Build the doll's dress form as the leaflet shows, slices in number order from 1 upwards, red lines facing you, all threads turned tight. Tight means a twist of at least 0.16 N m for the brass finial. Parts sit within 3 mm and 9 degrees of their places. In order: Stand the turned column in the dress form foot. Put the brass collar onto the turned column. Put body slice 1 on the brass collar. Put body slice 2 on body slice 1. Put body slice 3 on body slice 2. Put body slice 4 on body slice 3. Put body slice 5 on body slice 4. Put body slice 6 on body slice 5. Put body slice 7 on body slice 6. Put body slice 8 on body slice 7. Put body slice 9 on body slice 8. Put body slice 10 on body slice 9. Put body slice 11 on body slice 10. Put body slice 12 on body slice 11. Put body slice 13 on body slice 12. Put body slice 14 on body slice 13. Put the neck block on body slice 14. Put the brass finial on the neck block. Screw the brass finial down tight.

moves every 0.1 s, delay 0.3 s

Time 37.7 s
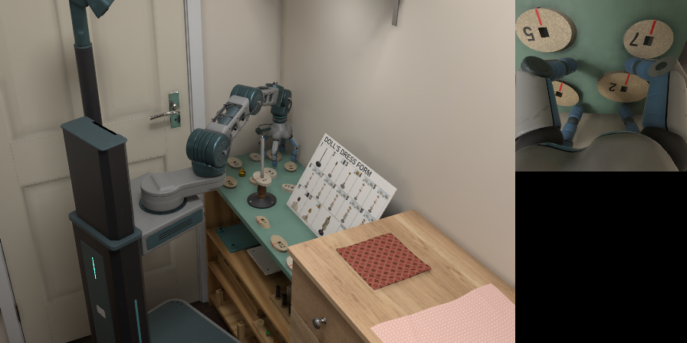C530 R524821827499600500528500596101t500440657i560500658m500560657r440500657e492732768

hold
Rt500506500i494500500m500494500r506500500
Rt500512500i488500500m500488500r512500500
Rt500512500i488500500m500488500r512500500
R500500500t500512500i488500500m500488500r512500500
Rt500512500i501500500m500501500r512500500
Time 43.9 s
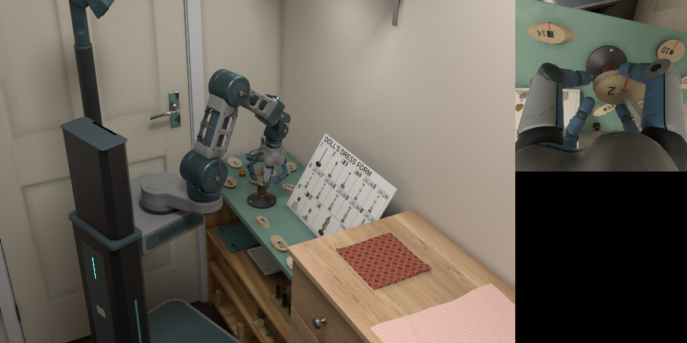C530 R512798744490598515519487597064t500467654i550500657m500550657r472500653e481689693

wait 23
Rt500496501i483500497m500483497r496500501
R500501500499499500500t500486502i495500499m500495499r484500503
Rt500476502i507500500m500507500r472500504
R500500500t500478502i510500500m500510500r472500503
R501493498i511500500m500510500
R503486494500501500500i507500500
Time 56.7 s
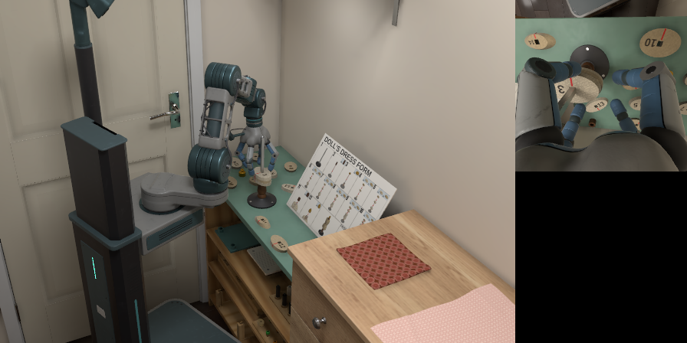C530 R501793763505599490533508594084t500441657i545500655m500544655r442500657e475689713

R463503541506503503500r503500501
R458509540507504503500i502500501
R456515537506504503500
R454520534503504502500
R455524532501504501500m500501500e487515531
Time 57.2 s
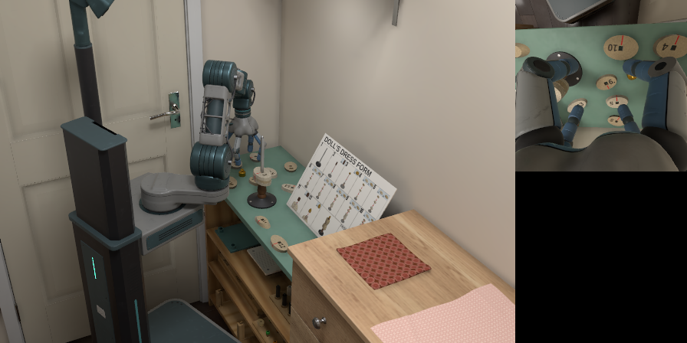C530 R486792781502600497538502593097t500441658i557500657m500557657r441500658e472690722

R458530529501503500500e485518533
R465535522501503500500e486518532
R477534515e490515526
R488528508501501501500e495511519
R496515502e499506509
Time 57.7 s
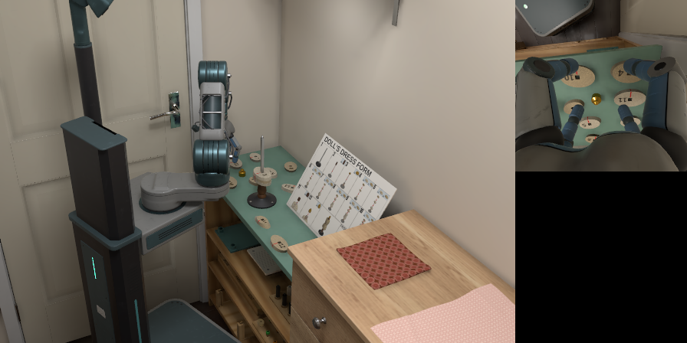C530 R464806797501600499544500590098t500441658i558500658m500558657r442500658e464698739

R499505500
hold
hold
hold
R507504503t500503500i495500500m500495500r505500500
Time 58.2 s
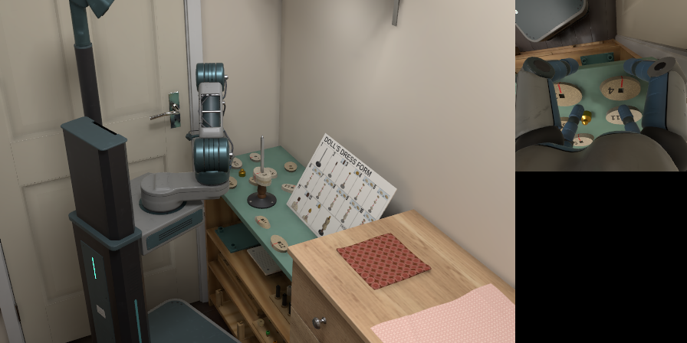C530 R460814799500600500544500590098t500441658i558500658m500558657r442500658e463701744

R514508505t500512499i482500498m500482498r518500498
R513514505t500505499i492500499m500492499r508500499
R508518503t500499500i503500500m500503501r497500500
R503517501
R502512501m500506501
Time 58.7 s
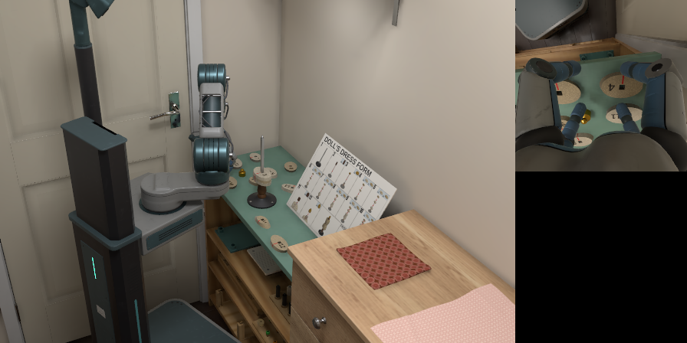C530 R464817800500600500544500590078t500449657i547500657m500547656r453500657e465703747

R500506500
hold
hold
Rt500499500m500501500
hold
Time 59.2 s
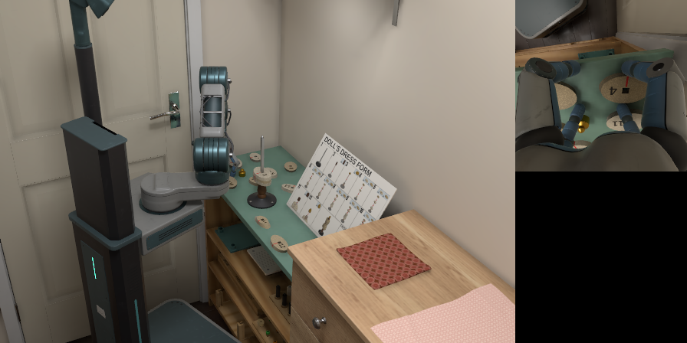C530 R465822801500600500544500590091t500445658i555500657m500555658r445500658e465706749

Rt500512500i488500500m500488500r512500500
R500501500500499500500
Rt500512500i488500500m500488500r512500500
Rt500512500i501500500m500500499r513500500
Rt500502499i495500499m500494499r503500499
Rt500503498i487500497m500487497r507500497
Rt500506497i479500495m500479495r512500495
Rt500508497i479500494m500479494r513500495
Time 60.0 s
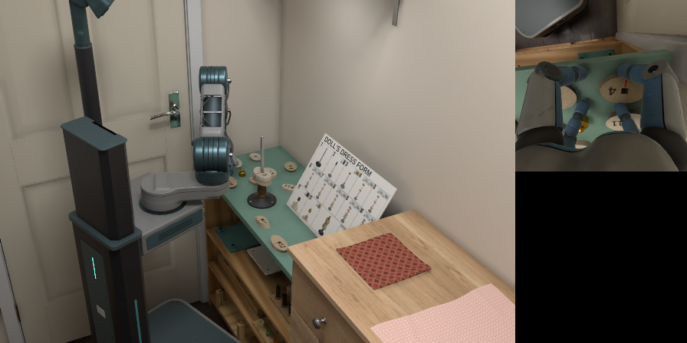C530 R465822801500600500544500590068t500461658i548500658m500549658r461500658e465706749

R501495499r509500497
R501486499t500502499r503500499
R502472498500501500500i480500495m500480495
R505462493
R509452489500499500500
